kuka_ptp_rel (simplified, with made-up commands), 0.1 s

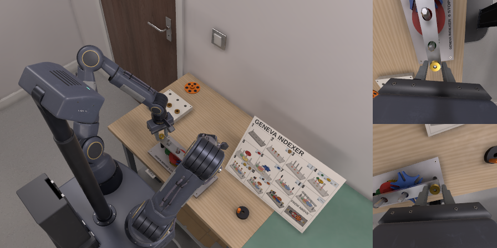R joints -14 28 0 119 -30 42 48, 381 -137 109, 0 1 -100, -18 -98 -1, 34. L joints 12 33 34 119 -49 52 -47, 379 132 107, 0 0 -100, -98 22 0, 34. Torso joints 518. Base. Camera -132 -559 1292, 43 44 -79, 72 -69 0

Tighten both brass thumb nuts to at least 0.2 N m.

R: PTP_REL {A1 2.25, A2 0.08, A3 2.65, A4 -0.09, A5 -1.23, A6 0.74, A7 -10.77}
L: PTP_REL {A1 -1.64, A2 -0.52, A3 -2.15, A4 -0.04, A5 1.22, A6 -0.77, A7 10.64}
